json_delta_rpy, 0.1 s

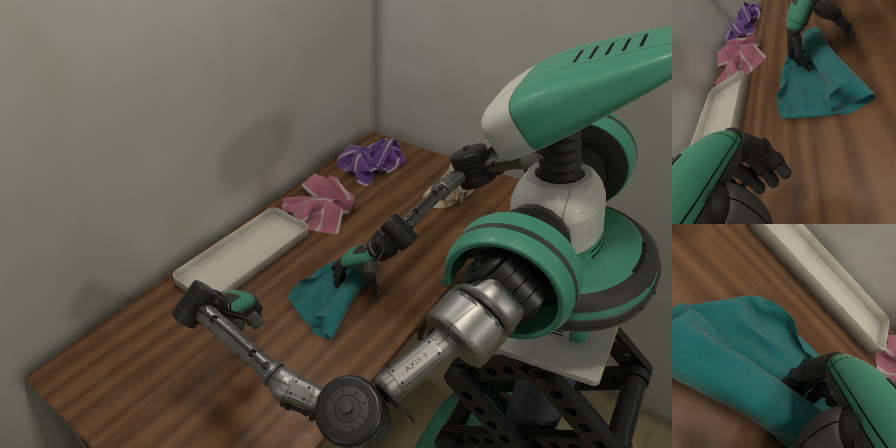R 421 64 797, -4 -1 -100, 99 10 -5, 86, tips 15 -4 125, 21 97 125, 4 97 125, -13 98 121, -28 97 106. L 504 352 867, 2 -1 -100, -26 97 -1, 51, tips 14 -14 124, 21 -79 125, 4 -80 126, -13 -80 122, -28 -82 109. Base. Camera -70 814 1708, 46 -63 -62, -83 -56 -4

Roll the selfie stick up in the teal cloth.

{}
